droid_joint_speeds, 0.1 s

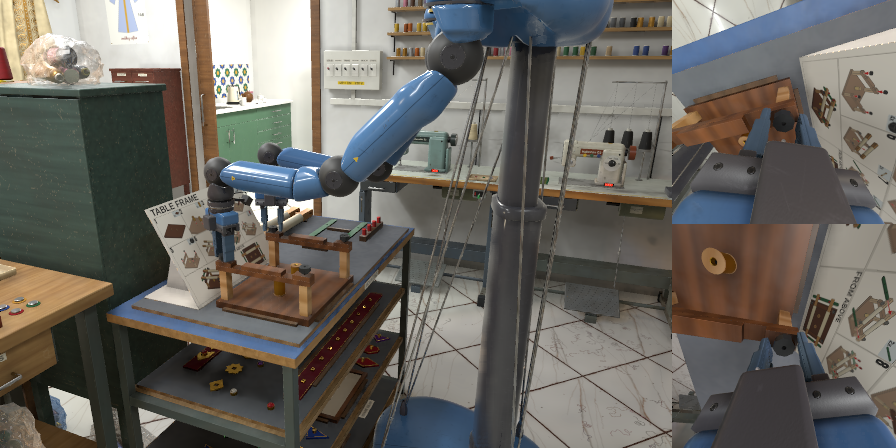R joints -11 25 78 0 -103 -86, 578 -121 941, 0 0 -100, 99 11 0, 38. L joints -9 37 58 0 -95 58, 642 130 941, 0 0 -100, 76 -66 0, 38. Torso joints 777. Base. Camera 154 1357 1436, 14 -94 -30, -99 -15 0

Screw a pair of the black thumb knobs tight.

[0.01, 0.03, -0.05, 0.02, 0.01, -0.37, 0.60, 0.00, 0.00, -0.01, 0.00, 0.00, 0.00, 0.60, 0.000, 0.000, 0.000, 0.00]
